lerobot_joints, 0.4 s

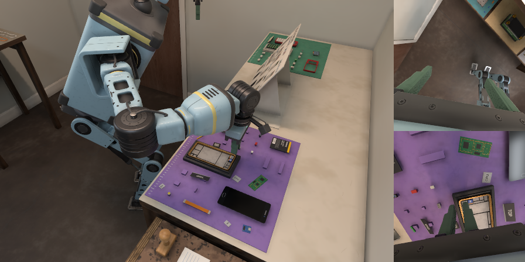R joints 126 75 -93 108 -89 91 -119, 465 -422 59, 0 0 -100, -46 -89 0, 16. L joints 48 103 7 123 114 -102 35, 345 429 209, 0 0 -100, 0 -100 0, 110. Torso joints 329. Base. Camera 332 -1022 689, 0 74 -68, 100 -1 0
{"right_j1.pos": 125.7, "right_j2.pos": 74.7, "right_j3.pos": -92.6, "right_j4.pos": 108.1, "right_j5.pos": -88.9, "right_j6.pos": 90.6, "right_j7.pos": -119.3, "right_grip.pos": 14, "left_j1.pos": 48.2, "left_j2.pos": 103.0, "left_j3.pos": 7.0, "left_j4.pos": 123.2, "left_j5.pos": 113.6, "left_j6.pos": -101.8, "left_j7.pos": 34.6, "left_grip.pos": 100, "t1.pos": 329.1, "forward.pos": 0.0, "left.pos": 0.0, "turn_left.pos": 0.0}

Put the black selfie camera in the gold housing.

{"right_j1.pos": 124.7, "right_j2.pos": 57.2, "right_j3.pos": -92.7, "right_j4.pos": 96.9, "right_j5.pos": -89.0, "right_j6.pos": 89.3, "right_j7.pos": -113.9, "right_grip.pos": 14, "left_j1.pos": 48.1, "left_j2.pos": 103.0, "left_j3.pos": 7.0, "left_j4.pos": 123.1, "left_j5.pos": 113.6, "left_j6.pos": -101.8, "left_j7.pos": 34.6, "left_grip.pos": 100, "t1.pos": 328.9, "forward.pos": 0.0, "left.pos": -0.1, "turn_left.pos": 0.0}
